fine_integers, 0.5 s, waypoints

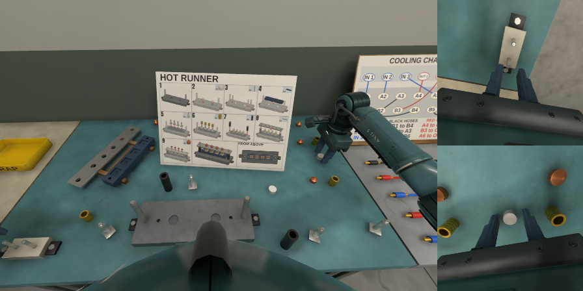R 531 -380 18, 0 0 -100, 100 0 0, 42. L 256 475 84, 0 1 -100, -100 -1 0, 26. Base. Camera 110 -3 504, 70 -2 -71, -3 -100 0
53100,-38007,1780,22175,22221,-32,4206,25625,47537,8438,-22259,22069,2,2556,0,0,0

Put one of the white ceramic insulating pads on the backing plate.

53106,-38031,1820,22241,22053,49,10,25628,47543,8435,-22258,22070,2,2556,-47,11,0
